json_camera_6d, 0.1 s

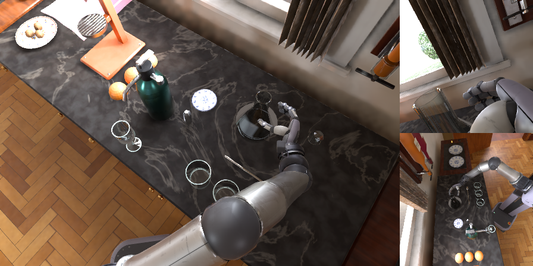R 203 -54 736, -58 -57 58, 78 -59 20, 66, tips 13 0 104, 18 78 105, 4 79 105, -10 79 102. Camera 830, -6 -39 -92
{"arm": {"position": [0.203, -0.054, 0.736], "rotation": [-0.229, -0.571, -0.788, 0.784, -0.588, 0.198], "gripper": 0.066, "thumb": [0.013, 0.000, 0.104], "index": [0.018, 0.078, 0.105], "middle": [0.004, 0.079, 0.105], "ring": [-0.010, 0.079, 0.102]}}

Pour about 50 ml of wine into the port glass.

{"arm": {"position": [0.184, -0.075, 0.752], "rotation": [-0.230, -0.571, -0.788, 0.784, -0.588, 0.197], "gripper": 0.059, "thumb": [0.013, 0.006, 0.104], "index": [0.018, 0.075, 0.105], "middle": [0.004, 0.077, 0.105], "ring": [-0.010, 0.076, 0.102]}}
